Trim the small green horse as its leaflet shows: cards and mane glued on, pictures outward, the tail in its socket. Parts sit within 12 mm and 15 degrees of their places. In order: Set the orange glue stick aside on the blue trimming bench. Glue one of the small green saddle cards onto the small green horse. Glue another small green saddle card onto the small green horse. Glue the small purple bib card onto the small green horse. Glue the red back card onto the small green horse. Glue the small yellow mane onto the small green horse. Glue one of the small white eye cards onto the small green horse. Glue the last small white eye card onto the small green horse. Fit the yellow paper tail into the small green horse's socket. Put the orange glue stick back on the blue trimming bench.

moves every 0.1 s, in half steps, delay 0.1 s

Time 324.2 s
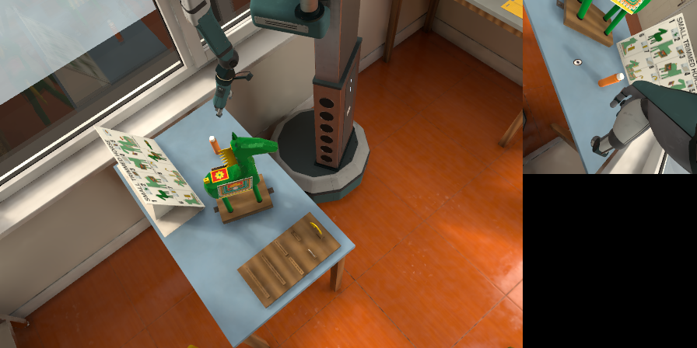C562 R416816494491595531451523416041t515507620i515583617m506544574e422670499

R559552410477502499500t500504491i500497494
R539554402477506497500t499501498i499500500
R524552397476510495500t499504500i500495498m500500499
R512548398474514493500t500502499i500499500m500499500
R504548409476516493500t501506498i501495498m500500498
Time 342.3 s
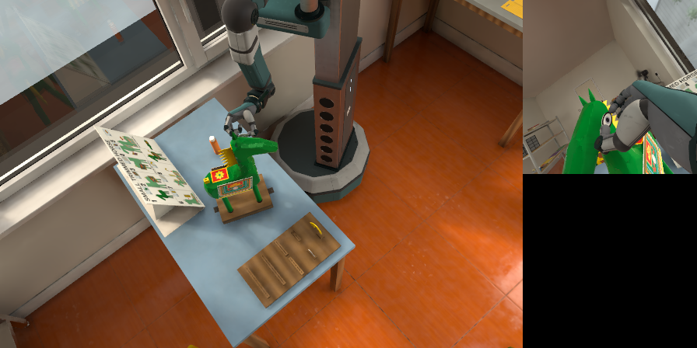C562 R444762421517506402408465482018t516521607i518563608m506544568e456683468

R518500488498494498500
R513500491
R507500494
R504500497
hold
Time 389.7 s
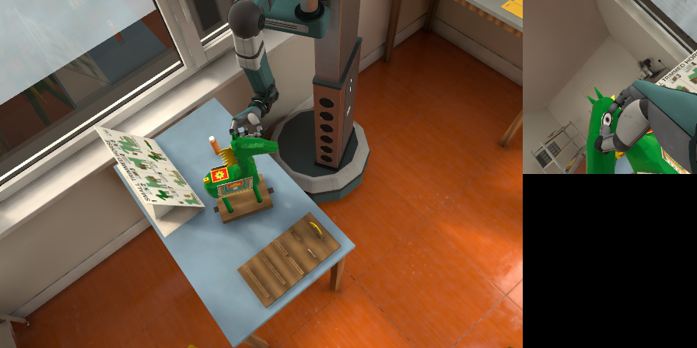C562 R449761418524491403405475478018t517521607i518563608m506544568e460687467

R503500495
hold
R501498496
R501500496
R502500498
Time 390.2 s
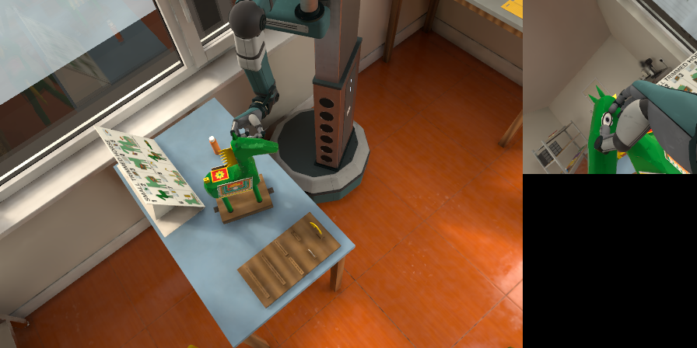C562 R450761417525491404406475478018t517521607i518563608m506544568e460687467

R502500500500500500500
hold
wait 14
R498500502
hold
R499500504
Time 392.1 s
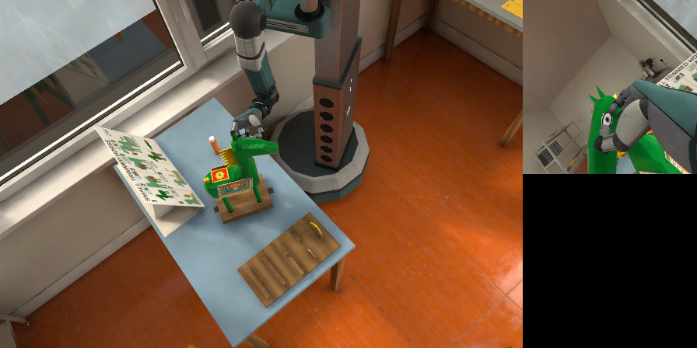C562 R450761417525491404406475478018t517521607i518563608m506544568e460687466

hold
R499500504
R499500504
R499500504
R499498504500500500500
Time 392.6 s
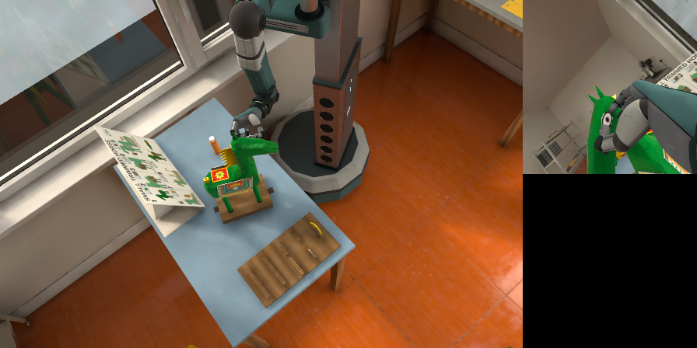C562 R450761418525491404406475478018t517521607i518563608m506544568e460687467

hold
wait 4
R500500498
hold
R502500498
R502500498
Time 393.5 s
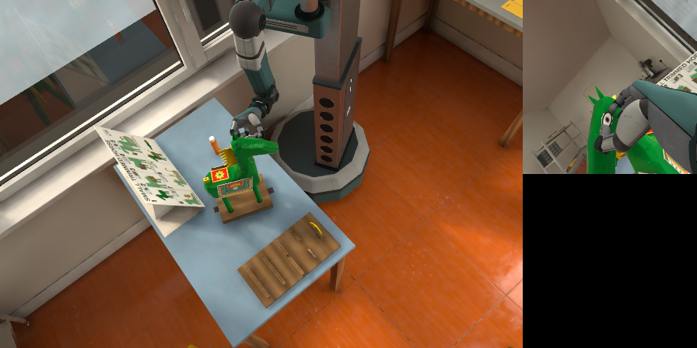C562 R449761418525491404406475478018t517521607i518563608m506544568e460687467

hold
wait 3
R502500498
hold
hold
hold
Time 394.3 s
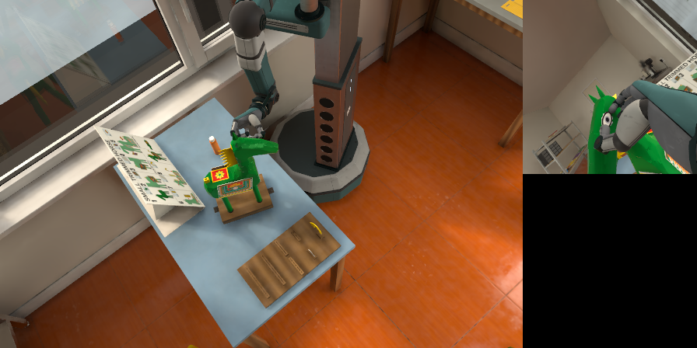C562 R450761417525491404406475478018t517521607i518563608m506544568e460687467

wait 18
R502500498502500500500
R502500498504500501500
R502498498504500501500
R502498500504500501500
R500500500504500501500
R500500500506500501500
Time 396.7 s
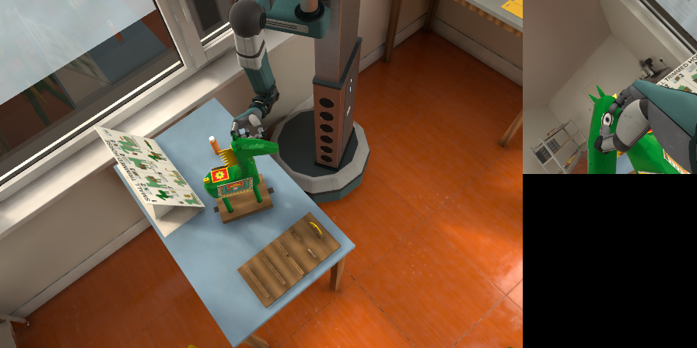C562 R450761416525494403406475477018t517521607i518563608m506544568e461686466

R500498500506500501500
R500498500504500501500
R500500500502500502500
R500500500502500502500
hold
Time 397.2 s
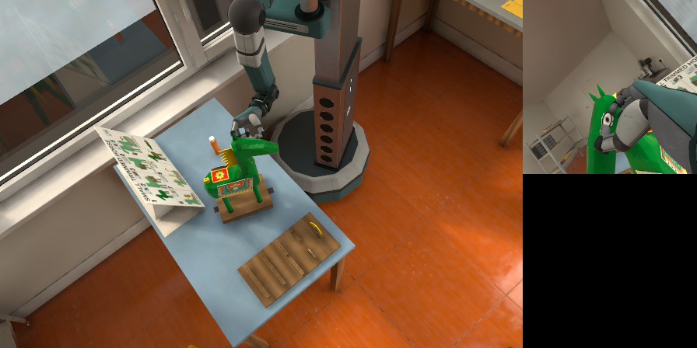C562 R450761416525498403406475477018t517521607i518563609m506544568e460683466

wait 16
R500500502
hold
hold
R498500502
hold
R498500502500500500500
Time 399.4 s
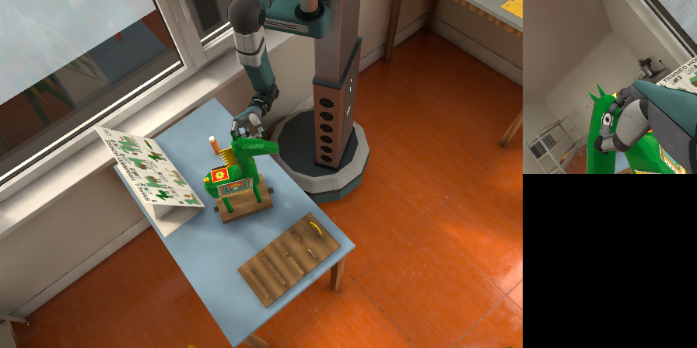C562 R450761417524499403406475477018t517521607i518563609m506544568e460683466

hold
R500500502
hold
hold
R500500502
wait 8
R500500500
hold
hold
R500500500
hold
hold
hold
Rt499500500i500498499
Rt499500500i500499500
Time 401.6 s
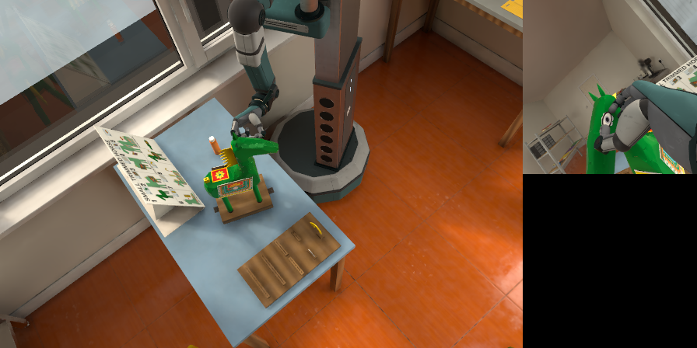C562 R450761417524499403406475477018t517521607i518563609m506544568e460683466

Rt500498500i500502500
Rt499496500i499505500
Rt497491505i498514499m500500502
Rt499492505m500500503
Ri499508499m500500504
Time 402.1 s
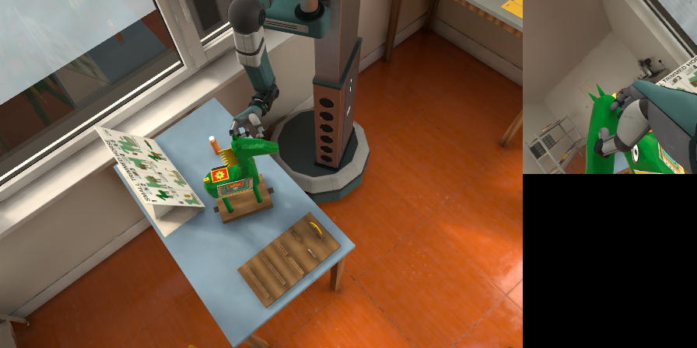C562 R450761417524499403406475477028t515514609i517572608m506543570e460683466

Rm500500503
Rt500501500m500500503
Rt500501500
hold
hold
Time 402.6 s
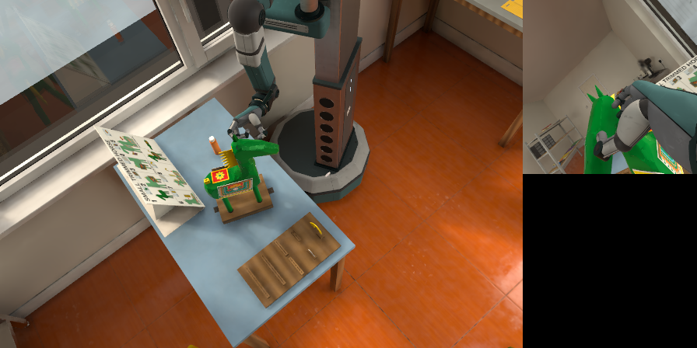C562 R450761417524499403406475477033t515512611i516577608m506543574e460683466

Ri500499500
hold
hold
hold
hold
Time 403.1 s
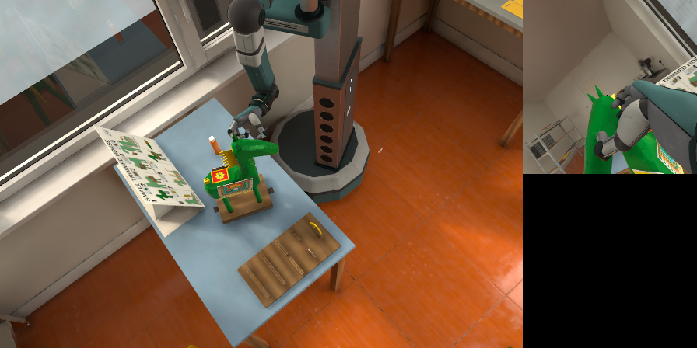C562 R450761417524499403406475477033t515512611i516576608m506543574e460683466

hold
hold
hold
hold
hold
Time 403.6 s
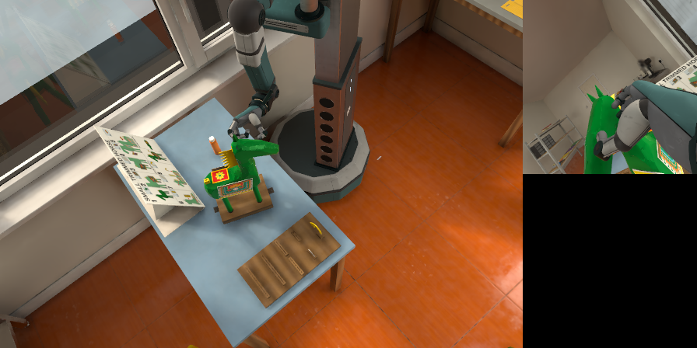C562 R450761417524499403406475477033t515512611i516576608m506543574e460683466

hold
hold
hold
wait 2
R499498504
R497498507
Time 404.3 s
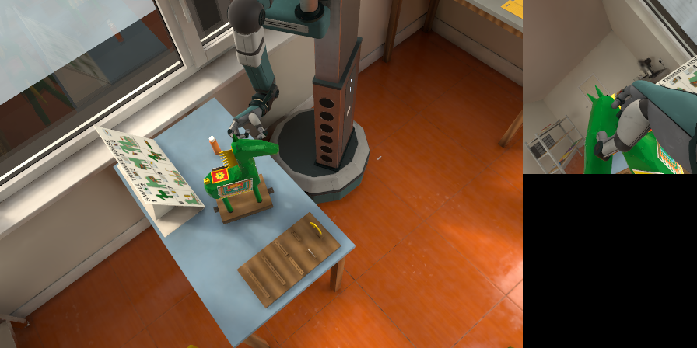C562 R450761417524499403406475477033t515512611i516576608m506543574e460683466

R497500507500502500500
R498500509
R496500509
R488500513502504500500
R479500517504506499500t501503496
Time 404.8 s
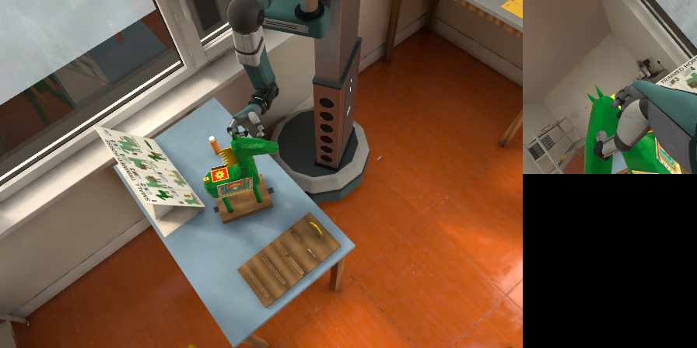C562 R449761419523499403406475478033t515512611i516576608m506543574e459683467

R466498521505508497500t501505495
R458498523509510494500
R456498523515512493500
R457498521517510492500
R471498516513508493500
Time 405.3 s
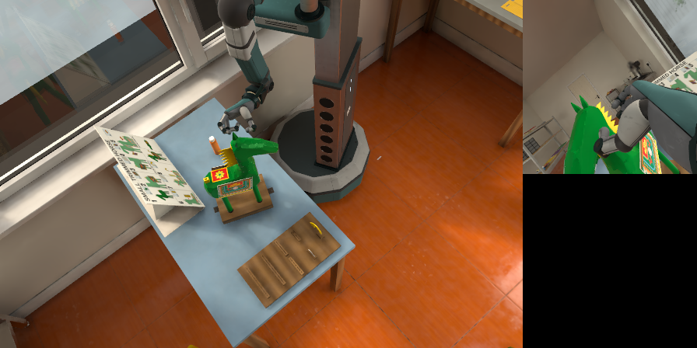C562 R440761424515507401403480484028t516517607i516576608m506543574e453678470

R482498512509504496500
hold
hold
R498500500500500500500
hold
hold
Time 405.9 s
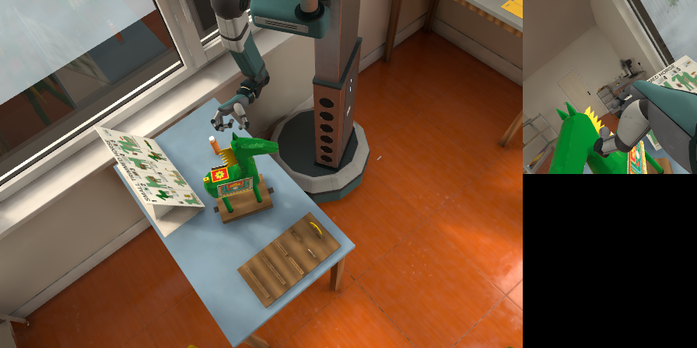C562 R435761427512513402402485486028t516517607i516576608m506543574e450674472

R500500502
R489494496504502501500
R467480486511504504500
R451462477520506506500
R444444475528506509500
R452428477535502509500
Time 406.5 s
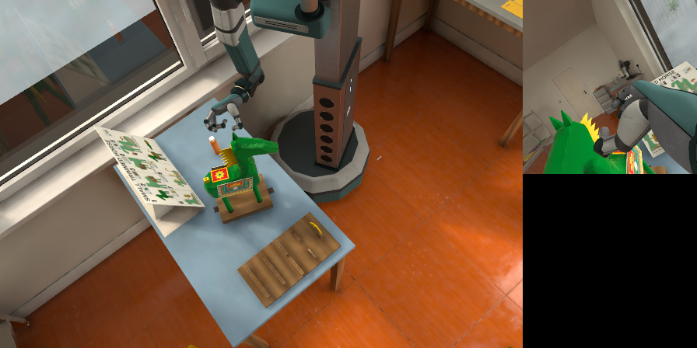C562 R429757424508521403402483488028t516517607i516576608m506543574e449665474

R476416482538498509500
R509410484537490511500
R541410481535484511500
R566420474529478512500
R585434464523474514500
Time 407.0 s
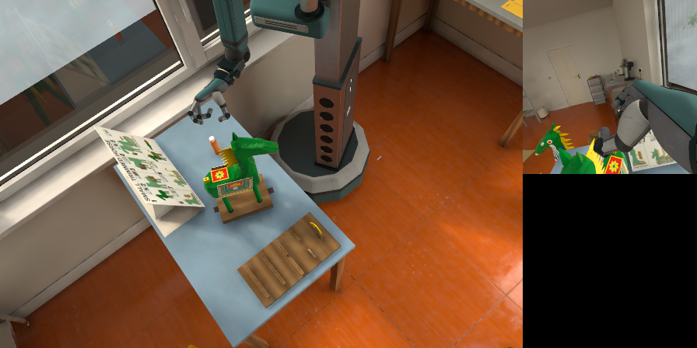C562 R425739419508550414404480479028t516517607i516576608m506543574e458631488

R594446460517472515500
R596450460513472514500
R593454465511472514500
R584460471509476513500
R559472480506482509500
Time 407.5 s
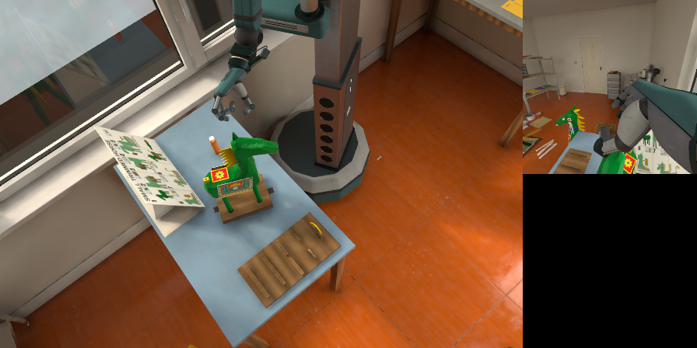C562 R450722410521568429418473450028t516517607i516576608m506543574e474616497

R529488490
hold
hold
R502500500
hold
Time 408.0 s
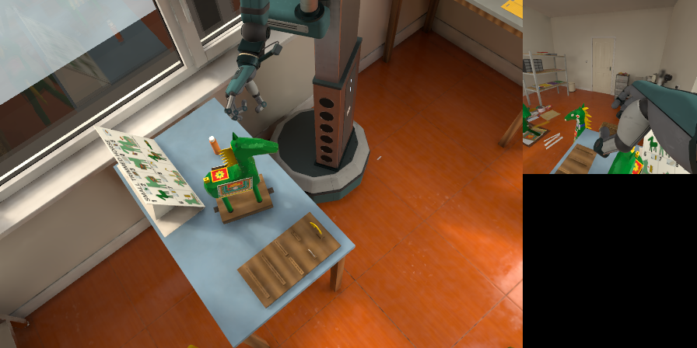C562 R458718407523570433423471443028t516517607i516576608m506543574e478613500

hold
R500500500 B500500495
B500500486
B500500476
B500500466
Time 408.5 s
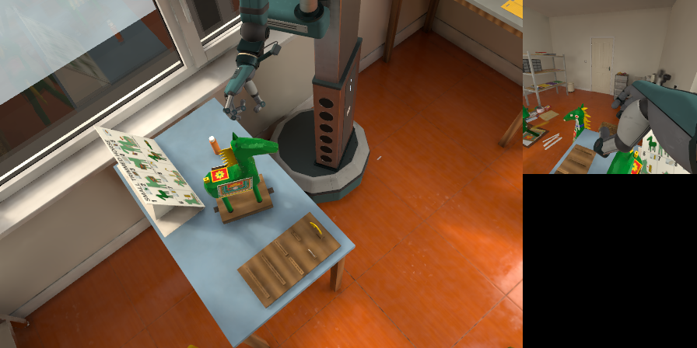C562 R456718408522570433422471444028t516517607i516576608m506543574e477613500

R498500502 B500500457
B500500449
R498500500 B500500442
B500500435
R498498502 B500500430
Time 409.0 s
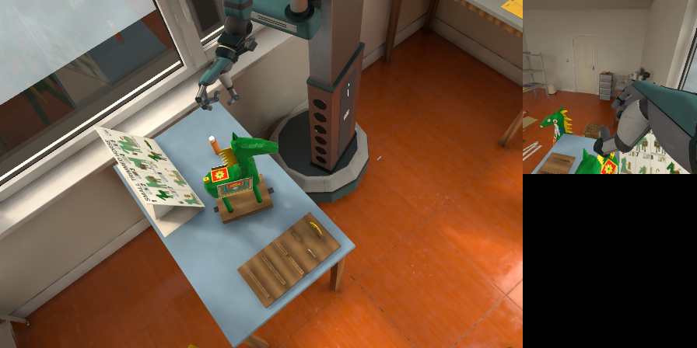C562 R437718417512570430415471457028t516517607i516576608m506543574e471613506

B500500426
B500500423
B500500421
B500500420
B500500421
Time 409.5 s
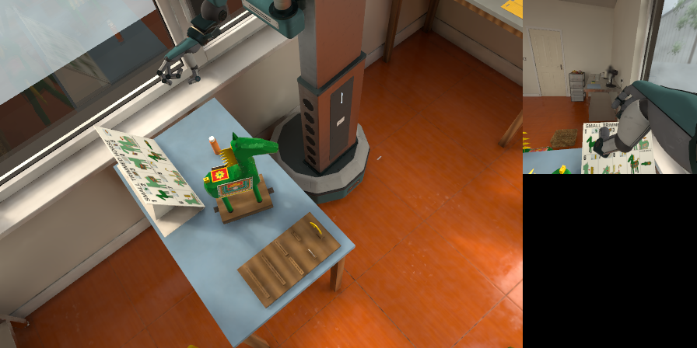C562 R405718441492570429406471482028t516517607i516576608m506543574e463613517

B500500423
B500500426
B500500430
B500500436
R500500500 B500500443
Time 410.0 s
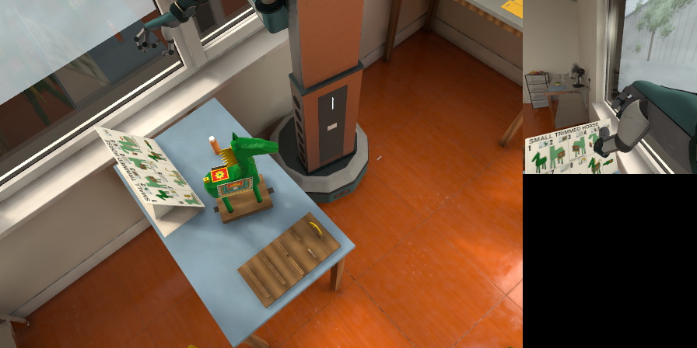C562 R381718475472570435405471510028t516517607i516576608m506543574e458613530

B500500451
B500500459
B500500467
R502500500 B500500477
B500500487
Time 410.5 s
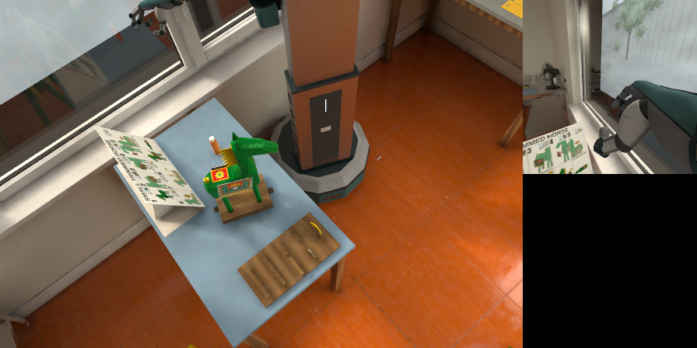C562 R370718501459570442409471529028t516517607i516576608m506543574e457613539

R500500498
R500500498 B496500504
B491500510
B485500515
B480500520
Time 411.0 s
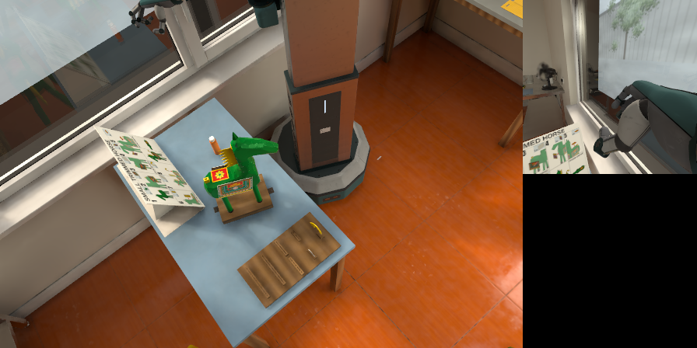C562 R370718501459570442409471530028t516517607i516576608m506543574e458613538

B475499525
R502500498 B470499529
B465499532
B460499537
B456498543
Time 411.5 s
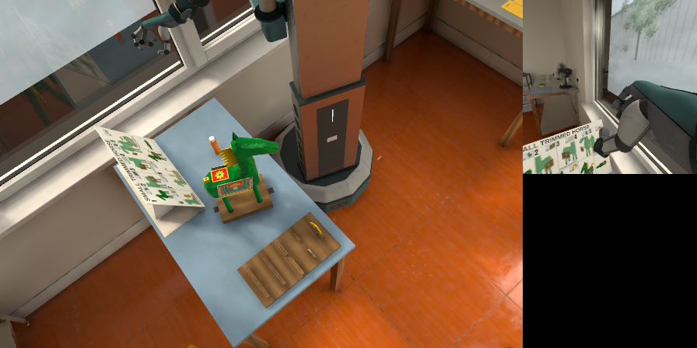C562 R379718473465570438406471521028t516517607i516576608m506543574e462613519

B452498547
B448498549
B444497552
B441497557
R504498497 B438496559
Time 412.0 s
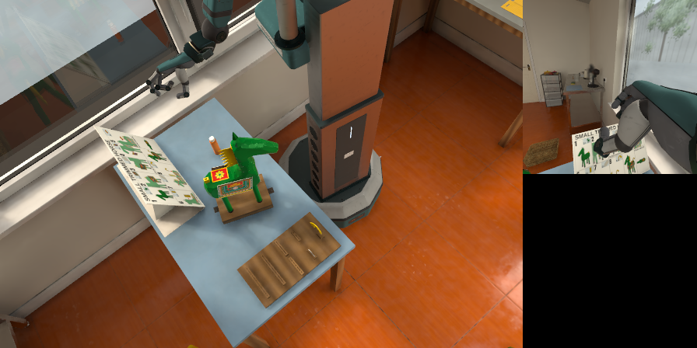C562 R400718425477570433404471503028t516517607i516576608m506543574e474613485

B435496562
B432496563
B431496564
B430495567
B428495569
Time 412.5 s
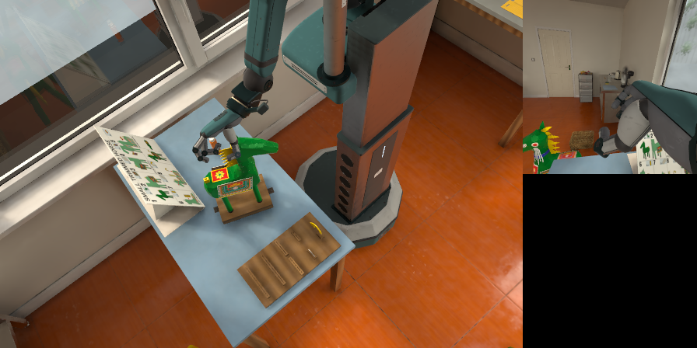C562 R442718368493570429406471480028t516517607i516576608m506543574e499613444

R502500500500500500500 B427495568
B426495568
B426495569
B427495569
B428495568
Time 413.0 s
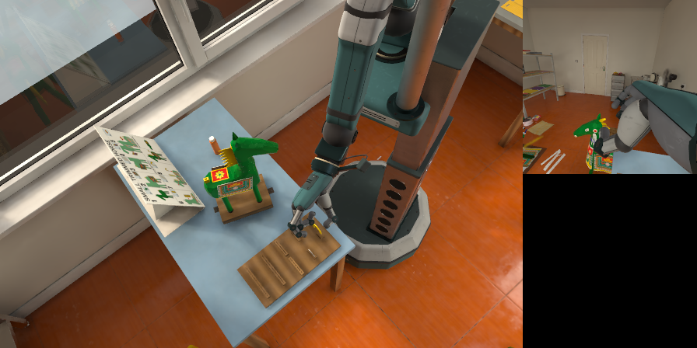C562 R503718319513570430415472456028t516517607i516576608m506543574e538613407

R501498504 B429495567
B431495565
B432495564
B434496561
B437496558
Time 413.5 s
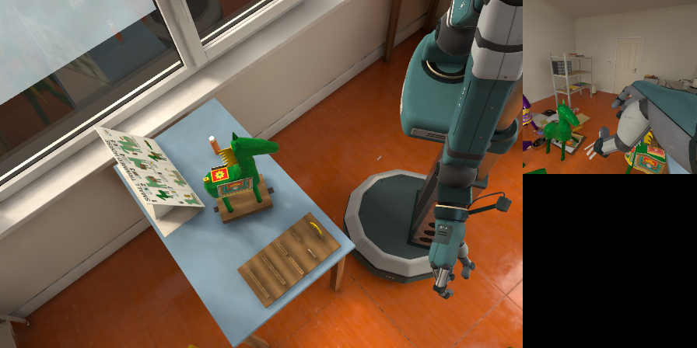C562 R573718289530570436429472435028t516517607i516576608m506543574e583613383

B440496557
B443496553
B447497549
B451497544
B455497541
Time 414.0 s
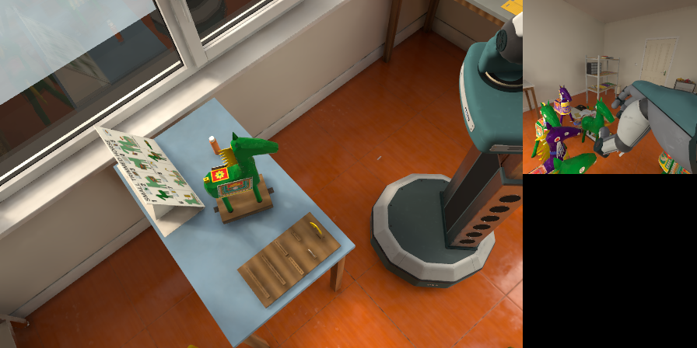C562 R630718279542570443444472423028t516517607i516576608m506543574e625613373

B459498536
R498500500 B463498530
B468499526
B474499521
R496498501 B479499516
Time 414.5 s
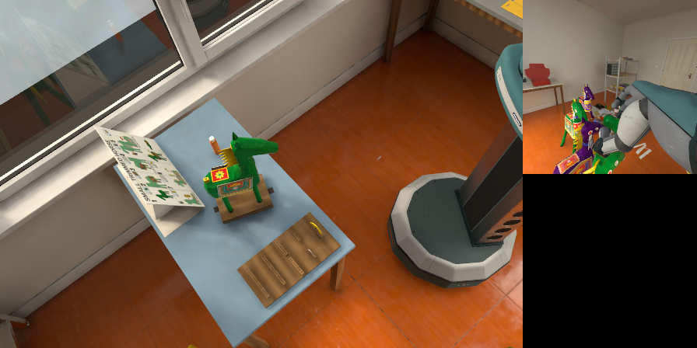C562 R679718279551570451457471414028t516517607i516576608m506543574e654613371

R494498501 B484499512
B489499508
B494499504
R498500500
hold
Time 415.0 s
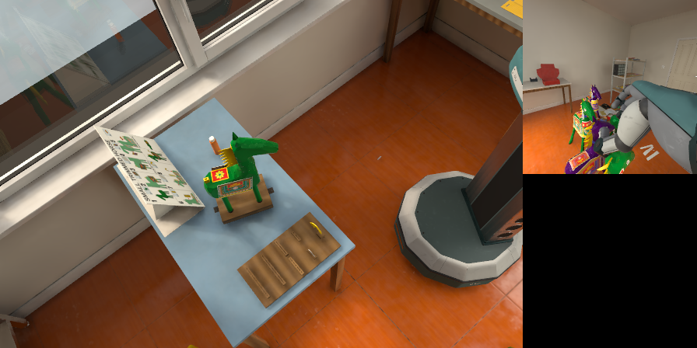C562 R692718281553570453461471413028t516517607i516576608m506543574e664613371

hold
hold
R463514520520504510500t501505500i501495500 B500500500
R419528543541508520500
R384538573554510524500i500495500
